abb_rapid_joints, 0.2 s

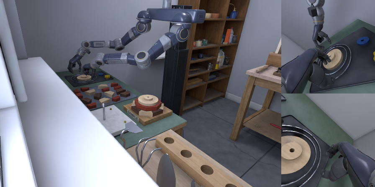R joints 57 57 -66 59 59 -55 -16, 612 -409 42, 0 0 -100, 99 14 0, 45, tips 15 17 124, 24 77 125, 6 77 125, -10 40 66, -21 39 60. L joints -11 60 -65 42 88 -36 -46, 557 -222 53, 9 -28 -96, -27 92 -29, 45, tips 15 -17 124, 24 -77 125, 7 -77 125, -10 -40 66, -22 -39 60. Torso joints 567. Base. Camera 959 1101 533, -50 -75 -42, -84 54 4
T_ROB_R: MoveAbsJ [57.0,56.5,-66.0,59.3,59.3,-54.6,-16.0], vmax, fine, tool0;
T_ROB_R: g_MoveTo 45.1;
T_ROB_R: Set_thumb [15.1,16.6,124.2];
T_ROB_R: Set_index [23.6,76.7,125.2];
T_ROB_R: Set_middle [6.0,76.7,125.1];
T_ROB_R: Set_ring [-10.1,39.8,65.9];
T_ROB_R: Set_little [-21.4,39.4,59.8];
T_ROB_L: MoveAbsJ [-10.9,59.6,-65.4,41.6,87.9,-36.0,-45.6], vmax, fine, tool0;
T_ROB_L: g_MoveTo 45.0;
T_ROB_L: Set_thumb [15.2,-17.0,124.2];
T_ROB_L: Set_index [23.7,-77.0,125.2];
T_ROB_L: Set_middle [6.5,-76.9,125.0];
T_ROB_L: Set_ring [-10.1,-40.1,66.4];
T_ROB_L: Set_little [-21.6,-39.1,59.7];
Set_torso [567.3];
Set_base [0.0,0.0,0.0];

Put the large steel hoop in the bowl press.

T_ROB_R: MoveAbsJ [56.4,55.3,-66.1,58.1,58.8,-53.1,-16.7], vmax, fine, tool0;
T_ROB_R: g_MoveTo 45.3;
T_ROB_R: Set_thumb [15.3,16.4,124.2];
T_ROB_R: Set_index [23.6,76.8,125.2];
T_ROB_R: Set_middle [5.9,76.8,125.0];
T_ROB_R: Set_ring [-10.2,39.9,65.5];
T_ROB_R: Set_little [-21.1,39.4,59.9];
T_ROB_L: MoveAbsJ [-12.3,58.4,-63.0,38.3,90.5,-36.0,-51.1], vmax, fine, tool0;
T_ROB_L: Set_thumb [15.3,-16.8,124.2];
T_ROB_L: Set_index [23.7,-77.1,125.2];
T_ROB_L: Set_middle [6.8,-76.8,125.0];
T_ROB_L: Set_ring [-10.1,-40.9,65.9];
T_ROB_L: Set_little [-21.1,-39.1,60.4];
